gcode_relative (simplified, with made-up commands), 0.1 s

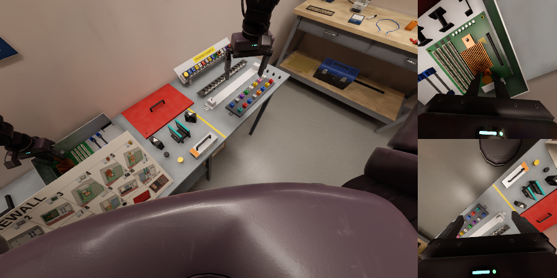R 536 -203 339, 0 0 -100, 0 100 0, 110. L 468 619 66, 0 0 -100, -13 99 0, 31. Base. Camera 122 -9 663, 48 -8 -87, -17 -99 0

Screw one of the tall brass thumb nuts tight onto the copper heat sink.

T2 G91 G1 X0.1 Y0.1 Z0.4 A0.0 B0.1 C10.8 S31.0
